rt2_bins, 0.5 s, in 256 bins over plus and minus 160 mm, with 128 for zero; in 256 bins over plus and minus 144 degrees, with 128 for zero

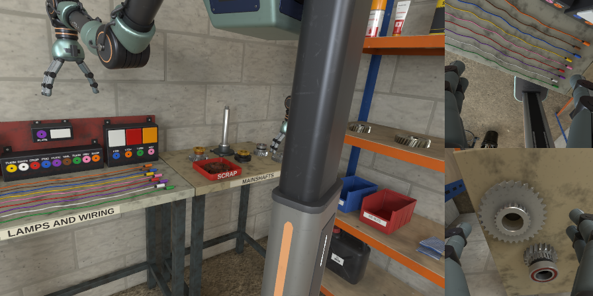R 222 -624 62, 10 -3 -99, 40 92 1, 123, tips 0 -70 146, 12 70 146, -12 70 147. L 607 186 340, 0 0 -100, 0 -100 0, 126, tips 0 75 145, 12 -74 147, -12 -74 147. Base. Camera -284 598 449, 56 -77 -30, -80 -60 6

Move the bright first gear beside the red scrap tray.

0 130 118 109 128 128 128 5 128 128 128 128 128 128 128 128 128 128 128 128 128 128 128 0 128 128 128 128 128 128 128 128 128 128 128 128
